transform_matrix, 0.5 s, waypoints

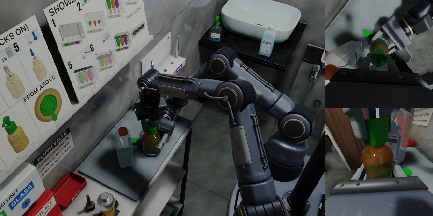R 539 4 56, -8 98 -20, 100 8 0, 71. L 540 -5 151, 0 0 -100, -68 -73 0, 43. Base. Camera 100 729 1098, 34 -63 -70, -88 -48 1
right matrix: -0.017 0.997 -0.076 0.539 0.204 0.078 0.976 0.004 0.979 0.001 -0.204 0.056; gripper: 0.071
left matrix: 0.729 -0.685 -0.001 0.540 -0.685 -0.729 0.003 -0.005 -0.003 -0.002 -1.000 0.151; gripper: 0.043
base: 0.000 0.000 0.000

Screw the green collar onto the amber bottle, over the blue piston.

right matrix: -0.019 0.997 -0.076 0.540 0.203 0.079 0.976 0.003 0.979 0.003 -0.204 0.056; gripper: 0.068
left matrix: 0.723 -0.691 -0.003 0.540 -0.691 -0.723 0.003 -0.004 -0.004 -0.001 -1.000 0.154; gripper: 0.041
base: 0.000 0.000 0.001
